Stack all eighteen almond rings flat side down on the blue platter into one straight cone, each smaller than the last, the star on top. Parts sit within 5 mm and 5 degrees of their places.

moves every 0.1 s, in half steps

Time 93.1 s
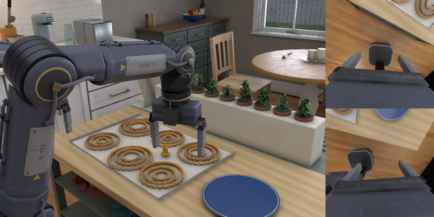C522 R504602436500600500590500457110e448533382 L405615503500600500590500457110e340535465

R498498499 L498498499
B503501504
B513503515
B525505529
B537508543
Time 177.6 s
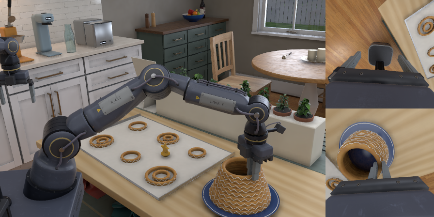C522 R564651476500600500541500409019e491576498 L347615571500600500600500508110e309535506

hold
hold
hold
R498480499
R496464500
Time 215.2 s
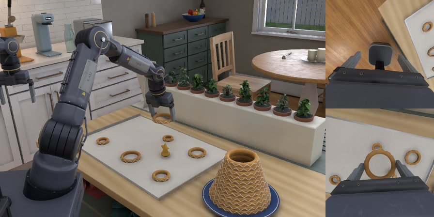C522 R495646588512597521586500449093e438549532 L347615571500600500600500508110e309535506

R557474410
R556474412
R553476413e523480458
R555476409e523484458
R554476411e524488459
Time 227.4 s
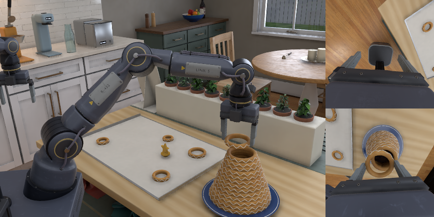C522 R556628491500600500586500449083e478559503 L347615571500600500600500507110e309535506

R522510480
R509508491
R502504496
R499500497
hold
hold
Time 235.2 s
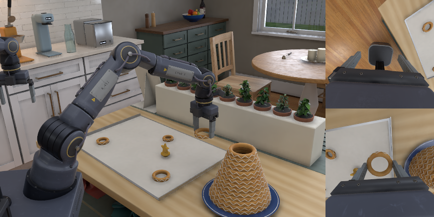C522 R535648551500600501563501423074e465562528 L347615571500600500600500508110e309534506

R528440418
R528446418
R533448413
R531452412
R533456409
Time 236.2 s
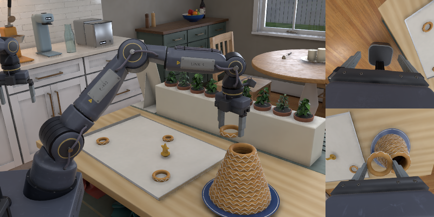C522 R553625503500600501563501423074e475558508 L347615571500600500600500508110e309535506

R525492427
R520498441
R514506457
R507512474e512514499
R502508488
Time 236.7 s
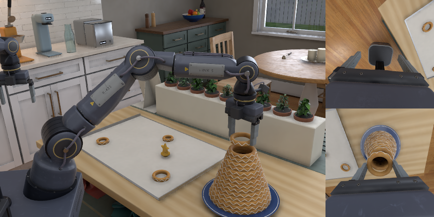C522 R558625490500600501563501423074e481562503 L347615571500600500600500508110e309535506

R500504496
hold
hold
hold
R496510498
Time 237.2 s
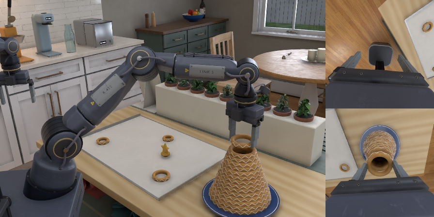C522 R558626489500600500563500423074e481562503 L347615571500600500600500508110e309534506

R496520498
R498522499
R498516499
R496510498
R496504498500500500515
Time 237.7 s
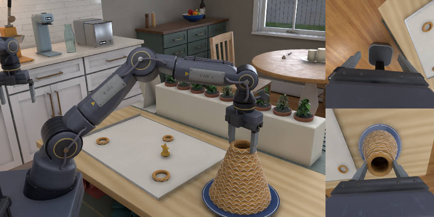C522 R558631490500600500563500423074e481563504 L347615571500600500600500508110e309534506

R499502497
hold
hold
hold
hold
R496480498
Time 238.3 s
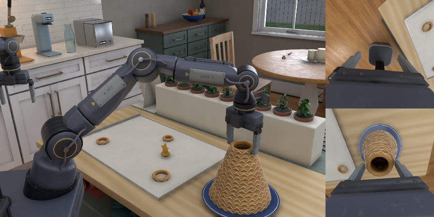C522 R558632490500600500563500423089e482564504 L347615571500600500600500508110e309534506

R494464499
R480452508
R460454520500502500494
R433468532
R411490543500504500500
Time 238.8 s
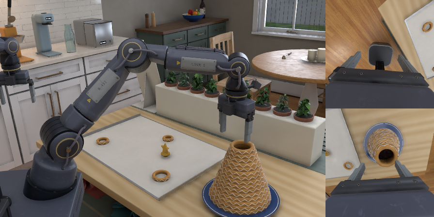C522 R550622494500600500563500422089e473554505 L347615571500600500600500508110e309534506

R402508548
R399520548500504500500
R402530548
R405536547499504502500
R408544544
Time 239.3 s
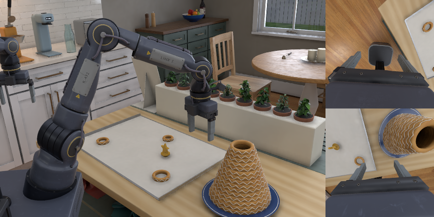C522 R524629507501600500560500420083e452538499 L347615571500600500600500508110e309534506

R410550545502502501500
R414556542502502501500
R418562538500504500500
R423570538e491502520
R429576535502502501500
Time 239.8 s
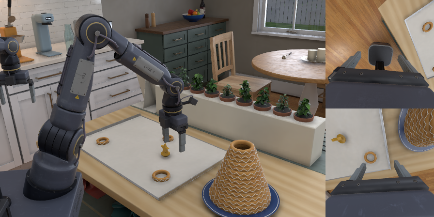C522 R502646519501600500558500418083e447535496 L347615571500600500600500508110e309535506

R442580528502502501500
R453580520
R468572513500502500500
R480564508
R489546503
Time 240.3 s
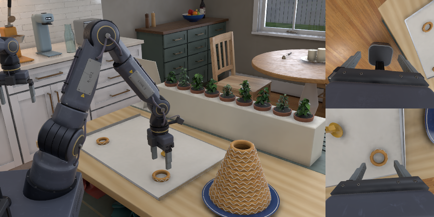C522 R491666525500600500556500417083e451541511 L347615571500600500600500508110e309535506

R496530500
R498516499
R498506499
hold
hold
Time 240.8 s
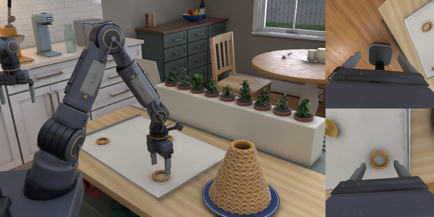C522 R490671525500600500556500417083e453544514 L347615571500600500600500508110e309535506

R498514499
R498530499
R499534497
R499526497
R498518499
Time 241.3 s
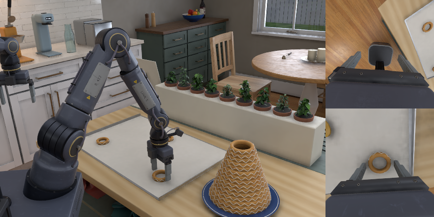C522 R490678525500600500556500417083e457548518 L347615571500600500600500508110e309535506

R498512499
hold
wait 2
R499498497500500500460
R499498497500500500460
R498498499500500500460
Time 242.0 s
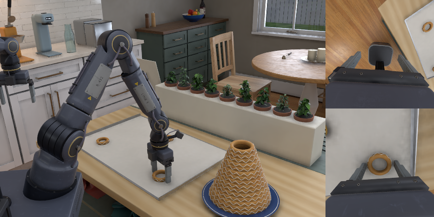C522 R490680525500600500556500417083e458550518 L347615571500600500600500508110e309535506

R498498499
hold
R499498497500500500460
R499498497500500500490
R498498499500500500490
R498498499500500500490
R498498499500500500490
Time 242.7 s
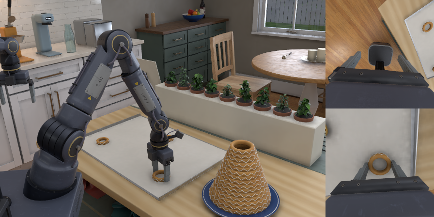C522 R490680525500600500556500417066e458550519 L347615571500600500600500508110e309535506

hold
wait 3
R499482497
R499462497
R503442495
R511428492
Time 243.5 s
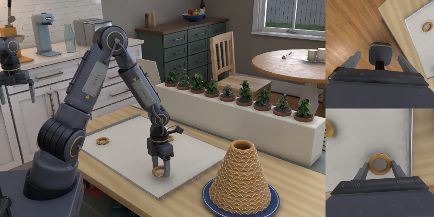C522 R491673525500600500556500417066e454545515 L347615571500600500600500508110e309535506

R526414485
R540406476500500500500
R555408468
R563416463
R570422462
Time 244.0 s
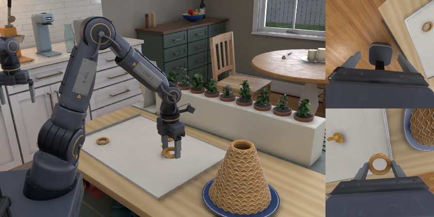C522 R503649519500600500556500417066e449537500 L347615571500600500600500508110e309535506

R576424459
R580430456
R581436455
R584440452
R586446453
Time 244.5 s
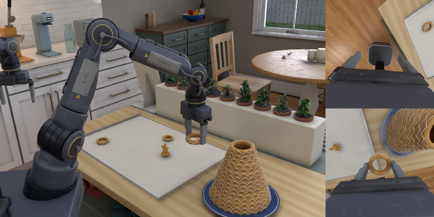C522 R525631507500600500556500417066e454539501 L347615571500600500600500508110e309535506

R587452451
R587456451
R584464452
R581472455
R571486461
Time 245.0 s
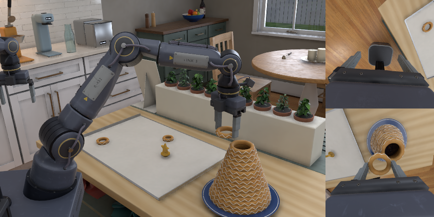C522 R548620495499600500556500417066e471553505 L347615571500600500600500508110e309535506

R558498468
R536510479
R518516487
R508512493
R502504496
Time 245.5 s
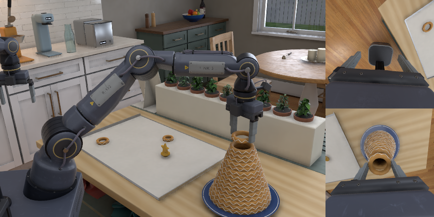C522 R558623490500600500556500417066e481561502 L347615571500600500600500508110e309535506

R499500497
hold
hold
R496508498
R496520498
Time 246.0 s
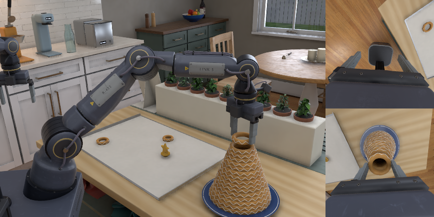C522 R558625490500600500556500417066e481562502 L347615571500600500600500508110e309535506

R496522498e503508511
R499516497
R498510499
R497506496500500500514
hold
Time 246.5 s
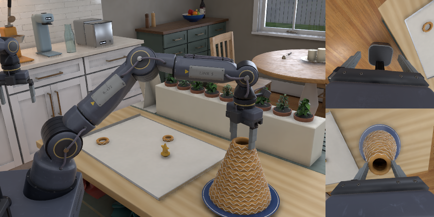C522 R558628490500600500556500417069e481563504 L347615571500600500600500508110e309535506

hold
R498498499
hold
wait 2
R499482497
R496466500
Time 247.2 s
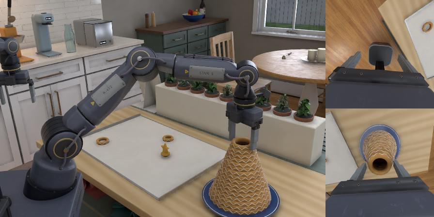C522 R558627490500600500556500417080e481563503 L347615571500600500600500508110e309535506

R477460513
R455464533500500500494
R434476551
R419490563
R411502568
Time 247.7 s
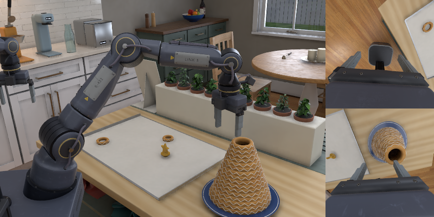C522 R545620500500600500556500417078e468550507 L347615571500600500600500508110e309535506

R409508569
R410512570
R414512568
R413516569
R410518570
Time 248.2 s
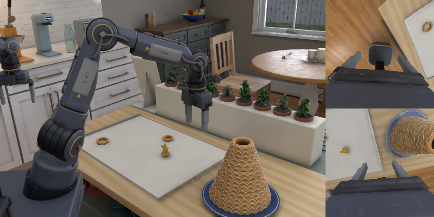C522 R522624520500600500556500417074e451538501 L347615571500600500600500508110e309535506

R411518568
R411518568
R414520568
R413524569502500501500
R411524568e483496511
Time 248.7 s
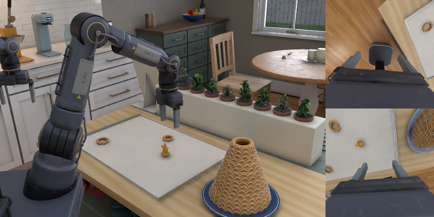C522 R498630539500600500556500417074e445534496 L347615571500600500600500508110e309535506

R411524568
R413526569
R411528568
R412528567
R412530567
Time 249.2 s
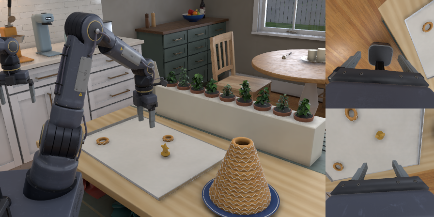C522 R475638558500600500556500417074e439534505 L347615571500600500600500508110e309535506

R415530566
R417530567
R416532568
R417534567
R415536566
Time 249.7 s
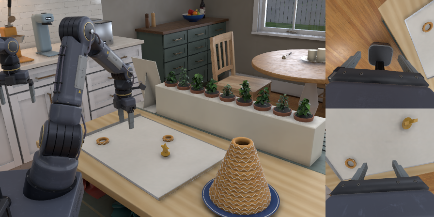C522 R452647577500600500556500417074e429539521 L347615571500600500600500508110e309534506

R416538564
R418540565
R421542562
R426546558
R432546555
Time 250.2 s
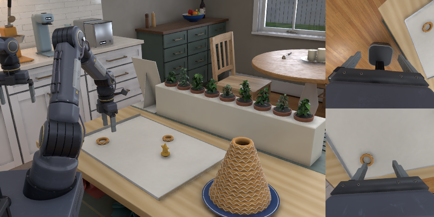C522 R431659595500600500556500417074e416549537 L347615571500600500600500508110e309534506

R445544543e460546542
R458542532e468542535
R474536520
R485526510
R495514502
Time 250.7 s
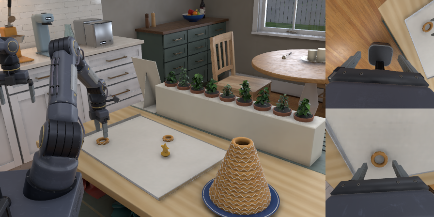C522 R421670603500600500556500417074e409559545 L347615571500600500600500507110e309535505

R498506499
hold
hold
R501498498
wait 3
R501516498
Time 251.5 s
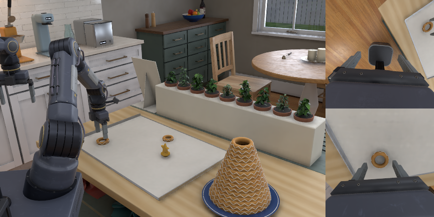C522 R421671603500600500556500417074e409559546 L347615571500600500600500508110e309535505

R504532497
R504534497
R498526499
R498518499
R501512498
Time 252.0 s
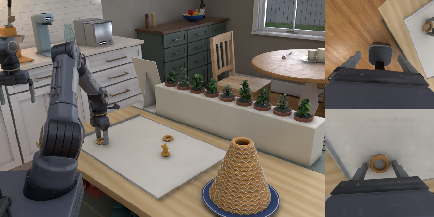C522 R421679603500600500556500417074e410564549 L347615571500600500600500508110e309535505

hold
hold
R499498497500500500460
R499498497500500500460
R498498499500500500460
hold
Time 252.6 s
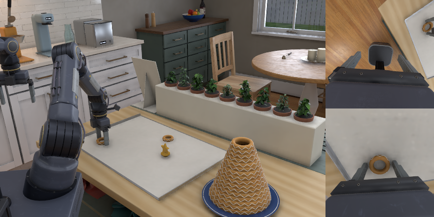C522 R421680603500600500556500417070e410564549 L347615571500600500600500508110e309535505

hold
R501498498500500500460
R501498498500500500490
R501498498501500498490
R499498497501500498490
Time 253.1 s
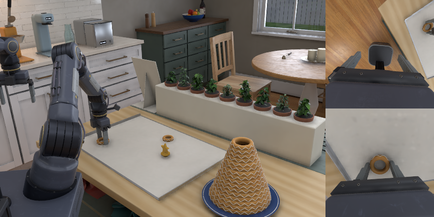C522 R421680603500600500556500417058e410564549 L347615571500600500600500508110e309535505

hold
hold
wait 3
R500482500
R501462498
R509444491
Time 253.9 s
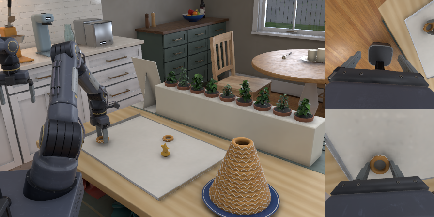C522 R421676603501600500556500417058e409562548 L347615571500600500600500508110e309535505

R519438481
R538430466
R555432452
R564438444
R571442438
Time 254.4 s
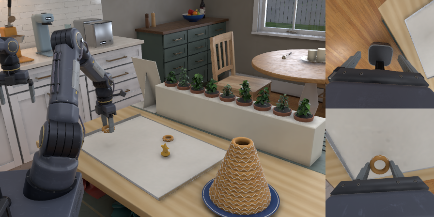C522 R433659593500600501556500417058e417548536 L347615571500600500600500508110e309535505

R575448436
R575452436
R575456436
R576460434
R579462433
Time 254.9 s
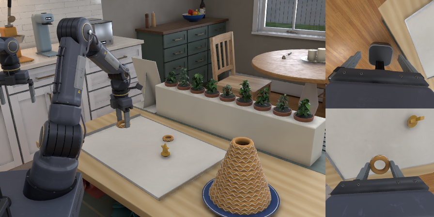C522 R453646576500600501556500417058e429538519 L347615571500600500600500508110e309535506

R578464435
R579462433
R577466432
R580466431
R578468435
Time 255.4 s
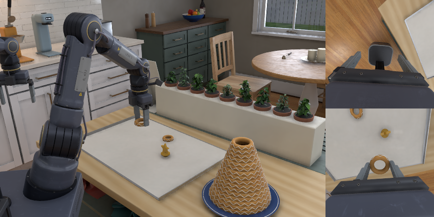C522 R475637558500600500556500417058e439534504 L347615571500600500600500508110e309535506

R579468433
R579472433
R580472431
R579472433
R580472431500500500500
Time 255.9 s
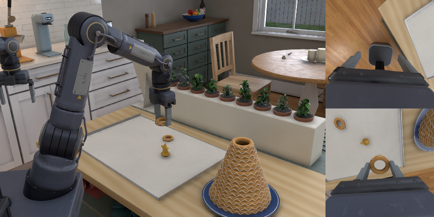C522 R497629540500600500556500417058e444534495 L347615571500600500600500508110e309535506

R580474431
R581476430
R580476431
R580476431
R580478431
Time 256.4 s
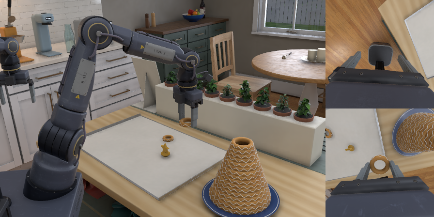C522 R519623522500600500556501417058e449537500 L347615571500600500600500508110e309535506

R582480431
R580482431
R581482430
R580484431
R577488432
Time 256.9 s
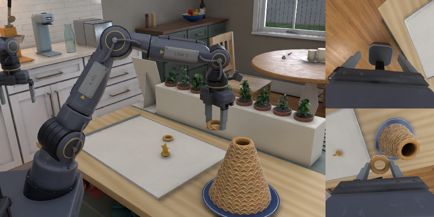C522 R541618504500600500556501417058e464547506 L347615571500600500600500508110e309535506

R572492437
R560496446
R546500456
R533506468
R520508479
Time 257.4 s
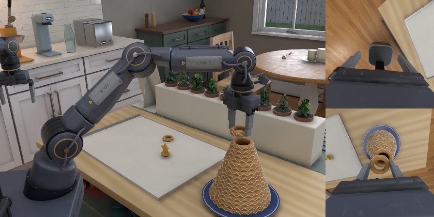C522 R556619491500600500556501417058e479560502 L347615571500600500600500507110e309535506

R510506490
R503504495
hold
hold
hold
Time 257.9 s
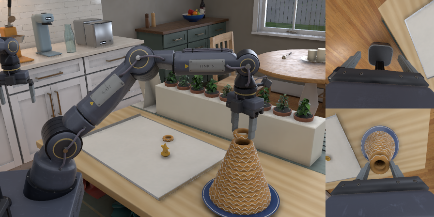C522 R558620490500600500556500417058e481562502 L347615571500600500600500508110e309535506

R499508497
R499518497
R498520499
R496516498
R496510498
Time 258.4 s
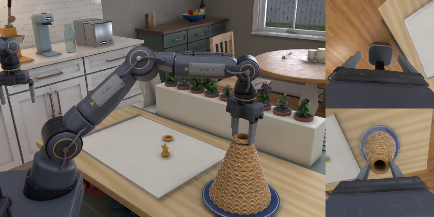C522 R558624490500600500556500417058e481562502 L347615571500600500600500507110e309535506

R498506499500500500513
R499502497
hold
hold
hold
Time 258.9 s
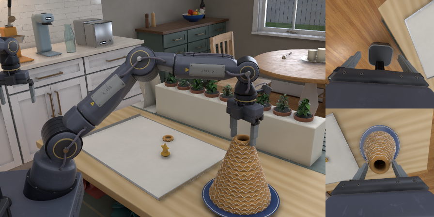C522 R558625490500600500556500417071e481563503 L347615571500600500600500508110e309535506

hold
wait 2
R496482498
R495466502
R486458518
R476462541500500500494e477480522
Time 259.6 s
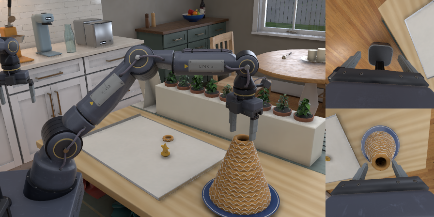C522 R557620491500600500556500417071e479561503 L347615571500600500600500508110e309535506

R462478566
R452496586
R448508593
R448514593
R448520588
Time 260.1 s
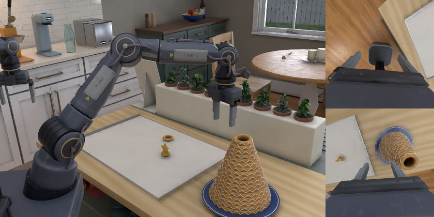C522 R545619514500600500556500417065e467552511 L347615571500600500600500508110e309535506

R448522590
R449524591
R451526587e470498534
R449532591e470504539
R451532587
